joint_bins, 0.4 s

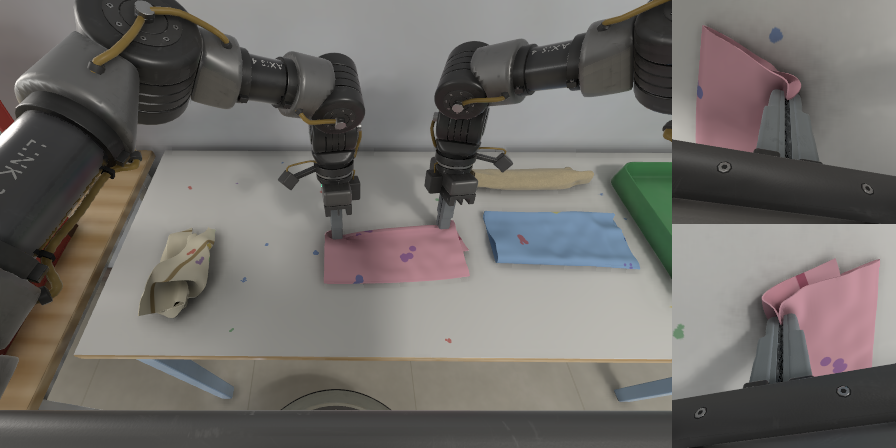R joints 100 17 -127 84 -67 30 57, 506 -219 27, -33 -4 -94, -94 -11 34, 2. L joints 97 -6 -121 73 -62 36 87, 482 -1 27, -34 -4 -94, 93 11 -34, 2. Torso joints 642. Base. Head 0 55. Camera 122 0 567, 57 0 -82, 0 -100 0

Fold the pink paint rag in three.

133 134 133 142 127 123 136 7 133 132 135 141 127 120 135 7 128 128 128 128 128 128
